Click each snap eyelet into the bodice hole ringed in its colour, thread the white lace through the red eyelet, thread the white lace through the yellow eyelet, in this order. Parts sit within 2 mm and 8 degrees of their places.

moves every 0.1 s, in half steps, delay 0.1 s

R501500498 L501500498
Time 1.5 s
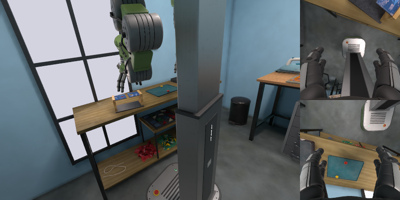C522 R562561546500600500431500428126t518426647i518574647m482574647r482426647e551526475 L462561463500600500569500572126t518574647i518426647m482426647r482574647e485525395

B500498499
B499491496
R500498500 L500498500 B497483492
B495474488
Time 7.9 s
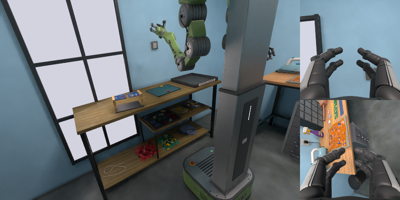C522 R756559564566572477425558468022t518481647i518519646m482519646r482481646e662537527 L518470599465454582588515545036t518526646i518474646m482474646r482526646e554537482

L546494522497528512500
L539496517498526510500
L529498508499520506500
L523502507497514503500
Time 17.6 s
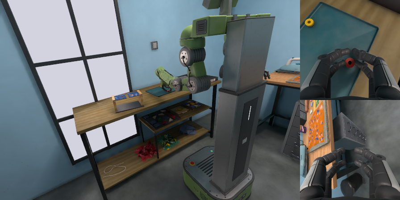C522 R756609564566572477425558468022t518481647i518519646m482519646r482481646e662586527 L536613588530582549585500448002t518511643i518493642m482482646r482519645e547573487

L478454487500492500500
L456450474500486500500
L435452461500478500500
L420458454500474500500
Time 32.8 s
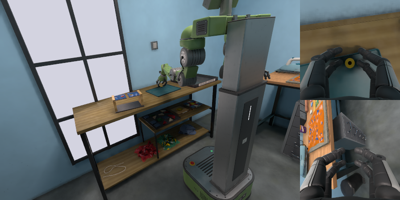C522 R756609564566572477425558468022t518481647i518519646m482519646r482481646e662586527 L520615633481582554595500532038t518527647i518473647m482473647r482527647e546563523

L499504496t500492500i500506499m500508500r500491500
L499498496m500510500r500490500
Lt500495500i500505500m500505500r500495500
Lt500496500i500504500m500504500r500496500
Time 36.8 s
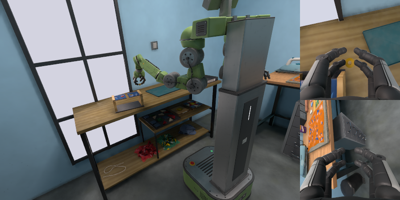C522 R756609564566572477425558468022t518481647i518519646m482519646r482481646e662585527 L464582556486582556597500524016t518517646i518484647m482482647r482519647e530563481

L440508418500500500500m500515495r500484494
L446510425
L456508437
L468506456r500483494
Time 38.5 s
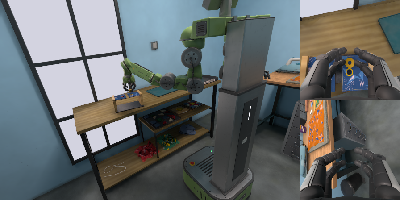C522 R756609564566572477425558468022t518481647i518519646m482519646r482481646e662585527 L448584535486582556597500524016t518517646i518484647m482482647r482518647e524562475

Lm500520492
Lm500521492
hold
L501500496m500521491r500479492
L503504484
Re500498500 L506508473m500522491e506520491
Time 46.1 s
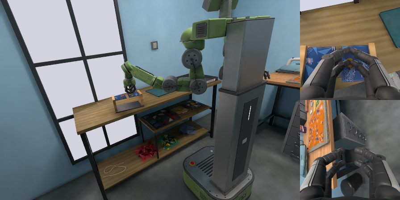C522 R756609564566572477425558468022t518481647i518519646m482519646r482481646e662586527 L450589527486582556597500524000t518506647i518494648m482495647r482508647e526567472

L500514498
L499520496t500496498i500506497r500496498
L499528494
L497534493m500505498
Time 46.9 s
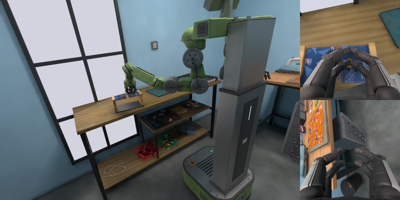C522 R757610564565572477425558468022t518481647i518519646m482519646r482481646e662585526 L450590527484580557597502524000t518506646i518494647m482496646r482507644e527569471

L495556487m500503499r500498501
Li500505498
hold
Lm500502499r500498501
L496544489t500500499i500502499m500499500r500500502
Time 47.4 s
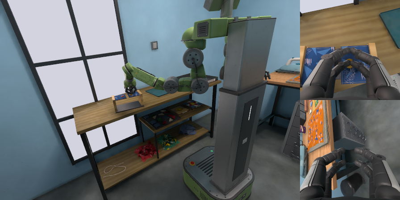C522 R757610564565572477425558468022t518481647i518519646m482519646r482481646e662586526 L450590527484580557597502524000t518506646i518494647m482496645r482508643e527569471

L498524491t500509500i500493500m500490502r500509503e502510502
Re503500503 L499506494t500518500i500482500m500479502r500518503e495512503
Re502496502 L499494496t500519500i500480500m500476502r500521503e491510504
Re502494500 L501486496t500512500m500475503r500521504e493506505
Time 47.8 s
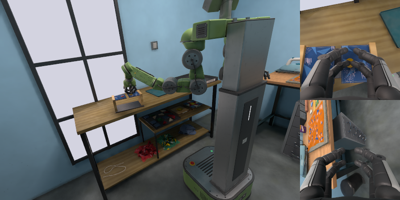C522 R756609564566572477425558468022t518481647i518519646m482519646r482481646e662586527 L450590527486582556597500524020t518519646i518483647m482490644r482514644e526569472

Re500494500 L502484498t500504500i500493500m500483502e493504503
Re498494500 L504488501i500498500m500496500r500502500e496502501
Lm500502500r500498500
Lt500499500i500501500m500504500r500497500
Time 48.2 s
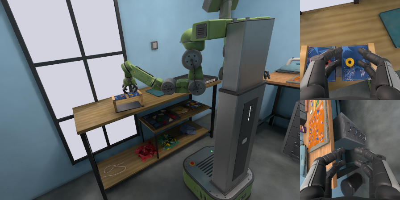C522 R756609564566572477425558468022t518481647i518519646m482519646r482481646e662585527 L450587527486582555597500524037t518527646i518474647m482470647r482529646e524570472

hold
Lm500502500r500498500
hold
L500496498t500504500i500496500m500497500r500503500
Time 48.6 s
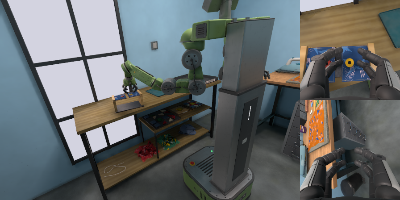C522 R756609564566572477425558468022t518481647i518519646m482519646r482481646e662585526 L450587527486582556597500524035t518526646i518474647m482474647r482526647e524570472

Re500498500 L498484498t500509500i500491500m500491500r500509500e491498502
Re500496500 L491472494t500514500i500486500m500486500r500514500e481494504
L468464485t500516500i500483500m500483500r500517500e465482503
L447462479t500517500i500482500m500482500r500518500
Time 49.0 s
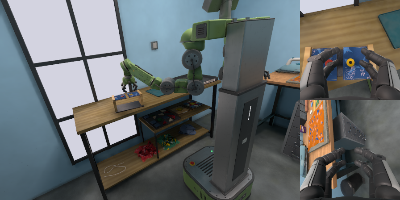C522 R756609564566572477425558468022t518481647i518519646m482519646r482481646e662584526 L447582526486582556597500524063t518540646i518461647m482461647r482539647e520568473

L436466476t500517500i500481500m500482500r500518500
L436472476t500517500i500482500m500482500r500518500
L451480481t500515501i500482500m500482500r500518500
L468486487t500517500i500482499m500482499r500518499
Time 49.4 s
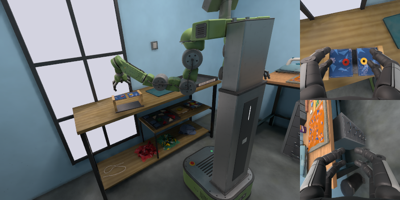C522 R756609564566572477425558468022t518481647i518519646m482519646r482481646e662584526 L435577522487582556597500524102t518559647i518441647m482441647r482559647e511562473

L487492493t500511500
Lt500507500
Li500499500m500499500
Lt500501500
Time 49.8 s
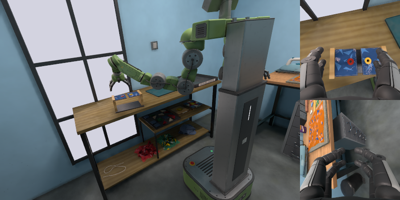C522 R756609564566572477425558468022t518481647i518519646m482519646r482481646e662584526 L432575521486582556597500524126t518574647i518426646m482426646r482574646e507559472

hold
hold
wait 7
L499504484500498500500t500497499i500504500m500504500r500496500
L500508463498496500500t500491499i500509500m500509500r500490500
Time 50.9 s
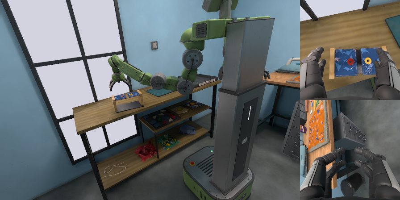C522 R756609564566572477425558468022t518481647i518519646m482519646r482481646e662584526 L432576520486582555597500525126t518573647i518427646m482427646r482573646e508560472

L499514438498494500500t500489499i500512500m500512500r500487500
L501520420496492499500t500489500i500512500m500512500r500488500
L504526405494492499500t500492500i500512500m500512500r500488500
L506528397494490499500t500494500i500512500m500512500r500487500
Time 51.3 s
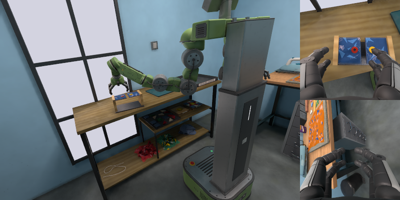C522 R756609564566572477425558468022t518481647i518519646m482519646r482481646e662584526 L432580503483584552595501530101t518560647i518442647m482443647r482557646e511562465

L510528396495490497500t500495500i500512500m500512500r500487500
L514528397495490497500t500494500i500512497m500512497r500487496
L520528396494490499500t500492500i500512492m500512492r500488490
L524530397494488499500t500491500i500513486m500513486r500487485
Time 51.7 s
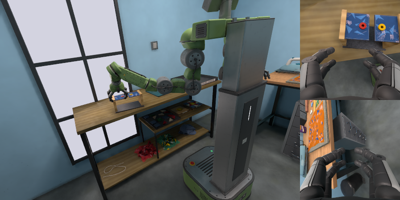C522 R756609564566572477425558468022t518481647i518519646m482519646r482481646e662584526 L434587481480586548593500537077t518552647i518459643m482459643r482540642e517565458

Re500498500 L530530400495488497500t500490497i500512487m500512487r500489488e527518471
L533530403495490497500t500490494i500511492m500511492r500489494e526518473
Re500498500 L537530404495490497500t500491490i500510497m500510497r500490498e528516475
L541530404493488496500t500488487i500510499m500510499r500488499
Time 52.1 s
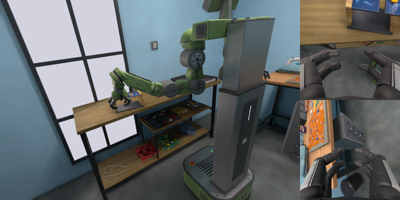C522 R756609564566572477425558468022t518481647i518519646m482519646r482481646e662584526 L440593462478587544590500544052t518540642i518472631m482472631r482527631e521568453

L544530407493488496500t500489491i500511500m500511500r500493500
L548530410495490497500t500491495i500505500m500505500r500495500
L548528418495490497500t500492498i500505500m500505500r500496500
L546524430495490497500t500492499
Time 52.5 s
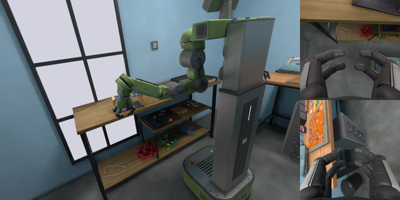C522 R756609564566572477425558468022t518481647i518519646m482519646r482481646e662584526 L451600440476589538585501552027t518525631i518482631m482482631r482518631e531571448

L535520450497492497500t500498500i500501500m500501500r500499500
L523514468497496497500t500495498i500509496m500509496r500491496
L512506484t500498500i500501500m500501500r500499500
Lt500497500i500501500
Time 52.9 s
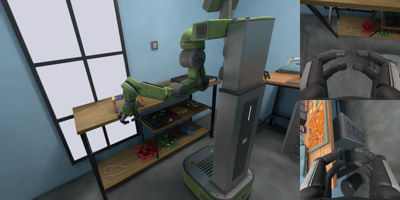C522 R756609564566572477425558468022t518481647i518519646m482519646r482481646e662584526 L457603432476591535583501555015t518519630i518488629m482488629r482512629e534572447

Lt500493498i500507497m500507497r500493497
Lt500497501i500498501m500498501r500502501
Lm500497501
Lt500501501
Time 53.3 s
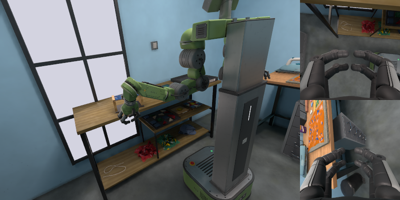C522 R756609564566572477425558468022t518481647i518519646m482519646r482481646e662584526 L457603432476591535583501555012t518515631i518487630m482487630r482513630e534572447

hold
L498500502
hold
L500500500
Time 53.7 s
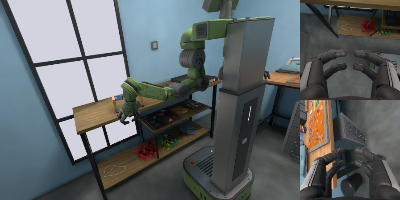C522 R756609564566572477425558468022t518481647i518519646m482519646r482481646e662584526 L457603432476591535583500555014t518516630i518485631m482485630r482515631e534572447

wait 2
B501503500
B505513500
B511526500
B517539499
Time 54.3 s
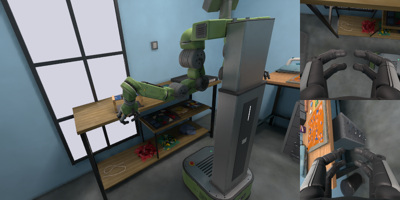C522 R754610563565572477425558468022t518481647i518519646m482519646r482481646e656583526 L455602431476591535583501555014t518516630i518485631m482485630r482515631e528572447

B521549499
B522554499
B522555500
B521551500
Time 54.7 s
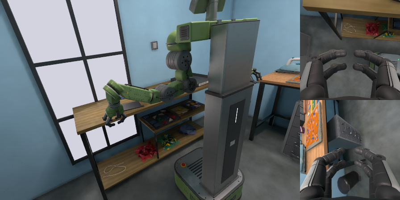C522 R729608560566572477425559468022t518481647i518519646m482519646r482481646e632583523 L429604429477591535583500555014t518516630i518485631m482485630r482515631e504572444

B519544499
B514533499
B509521500
hold
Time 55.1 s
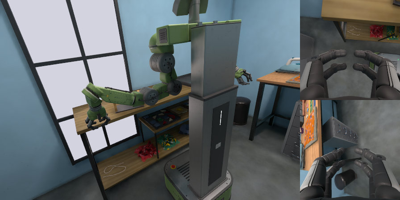C522 R709608558566571477425559468022t518481647i518519646m482519646r482481646e615584521 L410604427477591535584500555015t518516630i518485631m482485630r482515631e487572443

hold
hold
hold
hold
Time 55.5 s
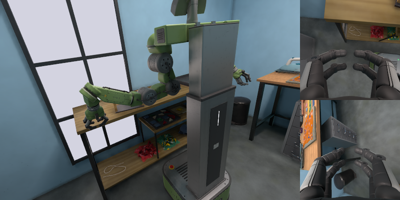C522 R710609558565572477425558468022t518481647i518519646m482519646r482481646e615584521 L411603427476591535584501555015t518516630i518485631m482485630r482515631e487572443

hold
hold
hold
hold
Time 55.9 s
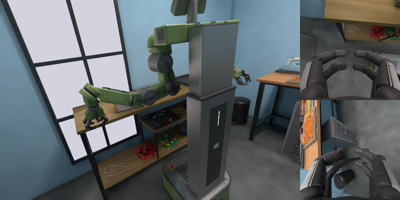C522 R709609558566572477425558468022t518481647i518519646m482519646r482481646e615584521 L410603427477591535584500555015t518516630i518485631m482485630r482515631e487572442

hold
R500504500 L500506500
R500512500e500514500 L500514500e500514500
R500524500e500526500 L500524500e500524500
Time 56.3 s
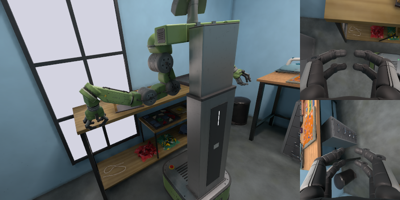C522 R710610558566572477425558468022t518481647i518519646m482519646r482481646e615585521 L410604427476591535584501555015t518516630i518485631m482485630r482515631e487573443

R500532500e500534500 L500532500e500532500
R500538500e500536500 L500538500e500538500
R500546500e498542498 L500546500e500544500
R500548498e498544498 L500548498e500546500
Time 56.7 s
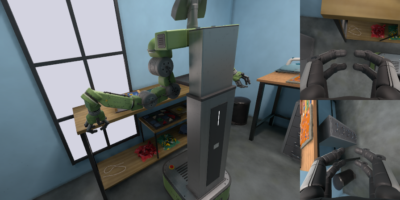C522 R709616558566572477425558468022t518481647i518519646m482519646r482481646e615590521 L410611427476591535584501555015t518516630i518485631m482485630r482515631e487579443

R500546498e500544500 L500546498e500544500
R500546500e500544500 L500544500e500544500
R500544500e500544500 L500542500e500544500
R500542500e500544500 L502542500e500544500
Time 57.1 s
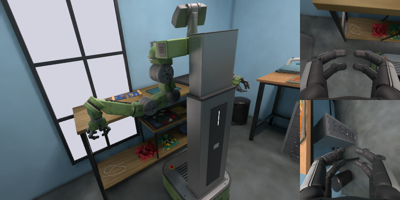C522 R709627558566572477425558468022t518481647i518519646m482519646r482481646e615600521 L410621427476591535584500555015t518516630i518485631m482485630r482515631e487589443

R500540500e500544500 L500542500e500542500
R500542500e500544500 L500544500e500544500
R500544500e500544500 L500544498e500544500
R502544500e500544500 L500544498e500544500
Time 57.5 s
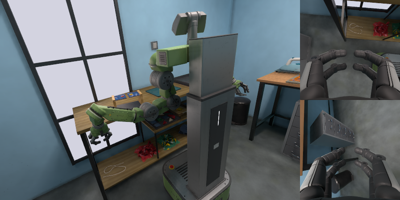C522 R709637558566572477425558468022t518481647i518519646m482519646r482481646e615612521 L410632427476591535584501555015t518516630i518485631m482485630r482515631e487601443

R502544500e500544500 L500544500e500544500
R500544498e500544500 L500544500e500544500
R500542498e500544500 L500540500e500542500
R500540500e500542500 L500540500e500542500
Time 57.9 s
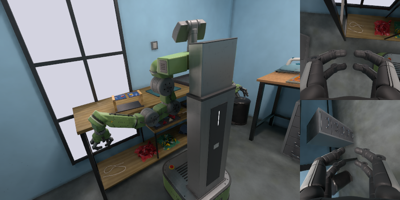C522 R710647558566572477425558468022t518481647i518519646m482519646r482481646e615622521 L410642427477591535584500555015t518516630i518485631m482485630r482515631e487611443

R500542500e500542500 L500542500e500542500
R500542500e500542500 L502542500e500542500
R500540500e500542500 L502540500e500542500
R500540500e500542500 L500540498e500542500
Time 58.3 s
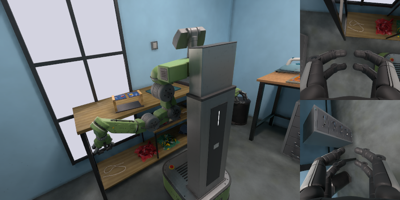C522 R709656558566572477425558468022t518481647i518519646m482519646r482481646e615631521 L410651427476591535584501555015t518516630i518485631m482485630r482515631e487620443

R500542500e500542500 L500542498e500542500
R500544500e500542500 L500544500e500542500
R500542500e500542500 L500542500e500542500
R500540500e500542500 L500540500e500542500
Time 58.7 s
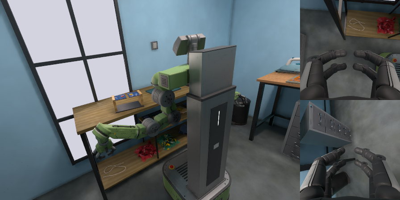C522 R709664558566572477425558468022t518481647i518519646m482519646r482481646e615638521 L410659427476591535584501555015t518516630i518485631m482485630r482515631e487627443

R500538498e500540500 L500536500e500540500
R500532498e502536500 L500530500e498534500
R500522500e502528502 L500522500e498526500
R502512500e502516502 L500514500e500516500
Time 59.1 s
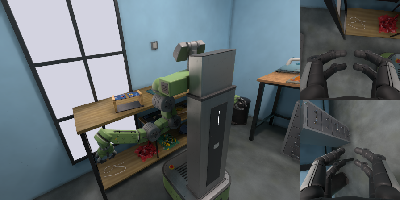C522 R709672558566572477425558468022t518481647i518519646m482519646r482481646e615647521 L410667427476591535584501555015t518516630i518485631m482485630r482515631e487635443

hold
hold
hold
R500504500e500504500 L500504500e500504500
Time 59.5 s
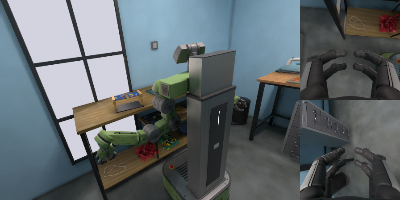C522 R710674558566572477425558468022t518481647i518519646m482519646r482481646e615649521 L410668427476591535584501555015t518516630i518485631m482485630r482515631e487637442

R500512500e500512500 L500512500e500512500
R500520500e500522500 L500520500e500520500
R500530500e498528500 L500528500e500528500
R500538500e498532498 L500538500e502534500
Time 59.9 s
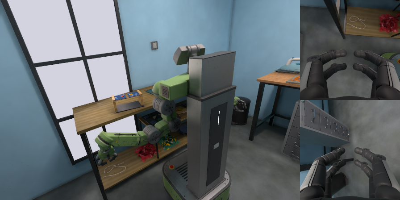C522 R710678558566572477425558468022t518481647i518519646m482519646r482481646e615653521 L410672427477591535584501555015t518516630i518485631m482485630r482515631e487641442

R500542500e498536498 L500544500e502540500
R500542500e498538500 L502542500e500540500
R500538500e500538500 L500538498e500538500
R500536500e500538500 L500536498e500536500
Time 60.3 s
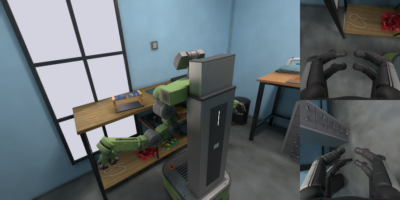C522 R710686558566572477425558468022t518481647i518519646m482519646r482481646e615659521 L410681427477591535584500555015t518516630i518485631m482485630r482515631e487648443

R500538500e500538500 L500538500e500538500
R500536500e500538500 L500536500e500538500
R500538500e500538500 L500538500e500538500
R500538498e500538500 L500538500e500538500
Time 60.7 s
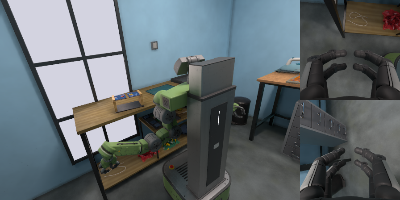C522 R710695558566572477425558468022t518481647i518519646m482519646r482481646e615669521 L410690427476591535584501555015t518516630i518485631m482485630r482515631e487658443

R500538498e500538500 L500538500e500538500
R500536500e500538500 L500536500e500538500
R500536500e500538500 L500536500e500538500
R500538500e500538500 L500536500e500538500
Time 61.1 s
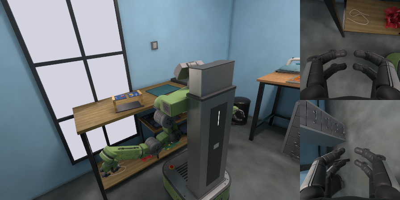C522 R709704558566572477425558468022t518481647i518519646m482519646r482481646e615677521 L410698427476591535584501555015t518516630i518485631m482485630r482515631e487666443

R500538500e500538500 L500536498e500538500
R500538500e500538500 L500538498e500538500
R500536500e500538500 L500538500e500538500
R500536500e500536500 L500536500e500536500
